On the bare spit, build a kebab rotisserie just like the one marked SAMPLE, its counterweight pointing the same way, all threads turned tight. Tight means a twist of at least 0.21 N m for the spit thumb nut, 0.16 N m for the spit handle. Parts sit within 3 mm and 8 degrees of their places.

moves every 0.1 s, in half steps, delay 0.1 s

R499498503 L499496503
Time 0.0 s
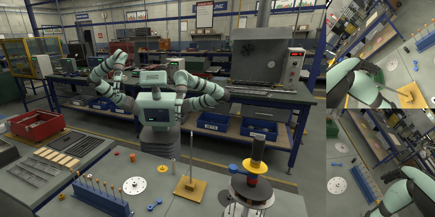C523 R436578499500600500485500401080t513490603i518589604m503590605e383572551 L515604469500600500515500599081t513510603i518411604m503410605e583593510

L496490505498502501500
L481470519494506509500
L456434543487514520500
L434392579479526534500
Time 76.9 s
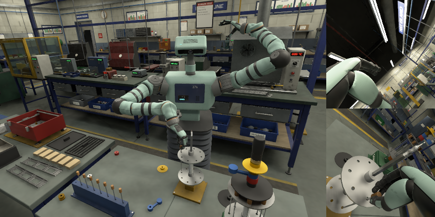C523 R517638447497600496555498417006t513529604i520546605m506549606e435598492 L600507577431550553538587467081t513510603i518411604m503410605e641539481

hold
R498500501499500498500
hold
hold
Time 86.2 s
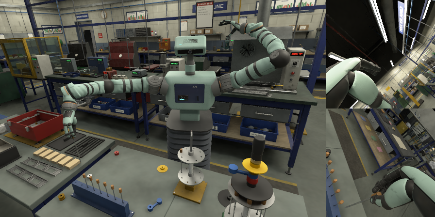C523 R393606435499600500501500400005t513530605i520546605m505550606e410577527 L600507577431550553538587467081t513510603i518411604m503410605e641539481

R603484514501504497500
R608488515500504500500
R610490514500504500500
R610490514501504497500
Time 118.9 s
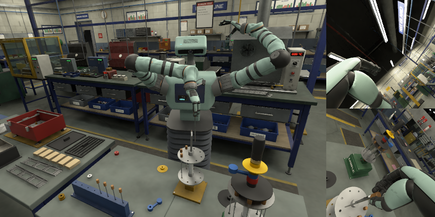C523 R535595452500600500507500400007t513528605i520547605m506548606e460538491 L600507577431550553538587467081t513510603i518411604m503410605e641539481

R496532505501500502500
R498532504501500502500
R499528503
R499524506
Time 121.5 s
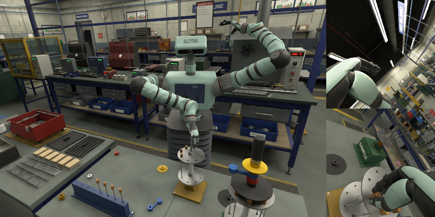C523 R534641453498600501506501400007t513528605i520547605m506548606e466564477 L601507577431550553538587467081t513510603i518411604m503410605e641539481

hold
hold
R499504503
R499508503t500503499i500499500m499498499
Rt500501500m500499500
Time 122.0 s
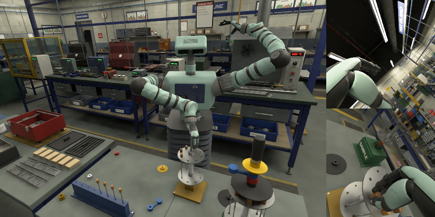C523 R534642453498600500507501400007t513528605i520547605m506548606e466565477 L601507577431550553538587467081t513510603i518411604m503410605e641539481

Rt500499500i500501500m500501500
Rt500499500
Rt500498500i500503500m500502500
Rt500497500i500503500m500503500
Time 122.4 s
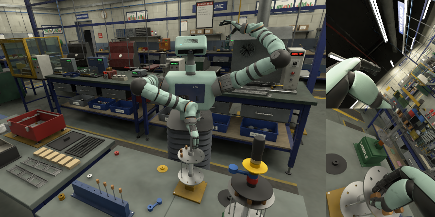C523 R534642453498600500506501400009t512526605i520548606m506549606e466565477 L601507577431550553538587467081t513510603i518411604m503410605e641539481

Rt500495500i500507500m500507500
Ri500508500m500507500
hold
hold
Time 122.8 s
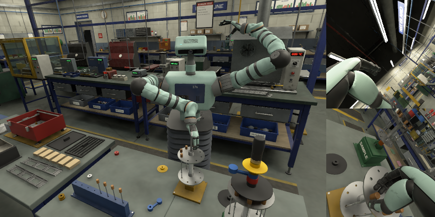C523 R534642453498600500506501400021t512522605i520555606m506556606e466565477 L601507577431550553538587467081t513510603i518411604m503410605e641539481

hold
R498470504
R500444507m500500499
R508424521
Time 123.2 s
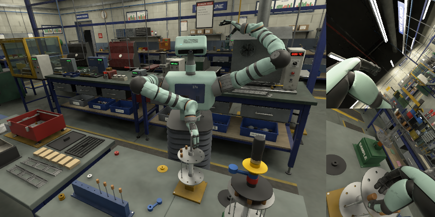C523 R534638453498600500506500400023t512521605i520557606m506557606e466563478 L601507577431550553538587467081t513510603i518411604m503410605e641539481

R514410534
R511400526
R502394511
R488404500e474454530
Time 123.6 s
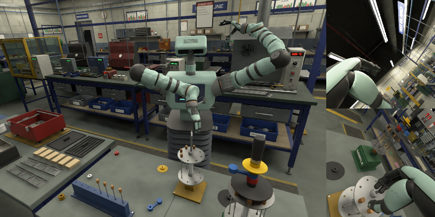C523 R537618458498600500507500400023t512521605i520557606m506557605e466549482 L601507578431550553538587467081t513510603i518411604m503410605e641539481

R475422494
R455452488
R436480483
R418508478
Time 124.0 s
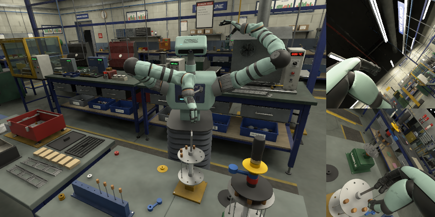C523 R532605456498600500507500400023t512521605i520557606m506557605e458542489 L601507577431550553538587467081t513510603i518411604m503410605e641539481

R406526474499500498500
R400534472
R400536472
R402534474
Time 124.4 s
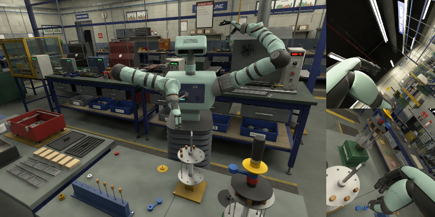C523 R509611449499600500507500400023t512521605i520557606m506557605e440550495 L600507577431550553538587467081t513510603i518411604m503410605e641539481

R403534473
R402534471
R400534472
R402534474
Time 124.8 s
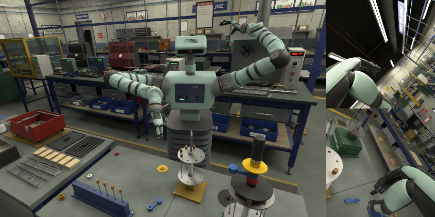C523 R488619442499600500507500400023t512521605i520557606m506557605e426560504 L600507578431550553538587467081t513510603i518411604m503410605e641539481

R403536473
R402536471
R402534471
R403534473
